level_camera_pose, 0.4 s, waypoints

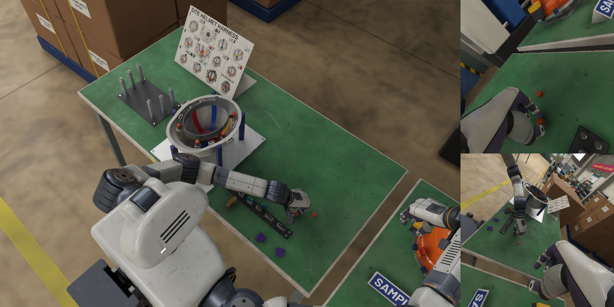R 516 1019 440, 0 100 0, -60 0 80, 11, tips 15 28 125, 16 65 125, 6 44 74, -10 41 66, -22 39 59. L 255 1334 633, -1 100 0, -96 -1 -29, 3, tips 15 -33 124, 16 -57 125, 7 -44 69, -10 -40 61, -21 -39 55. Base. Camera 2113, 0 83 56, 100 0 0
R629755360500600500440500580011t500500500i500500500m500500500r500500500l500500500 L564834408499600500404499471003t500500500i500500500m500500500r500500500l500500500 B500500500

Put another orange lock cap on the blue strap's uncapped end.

R629755360500600500440500580012i500501500 L558818417500600500403500474000t501495499i500504499m500500497r500499497l500499497
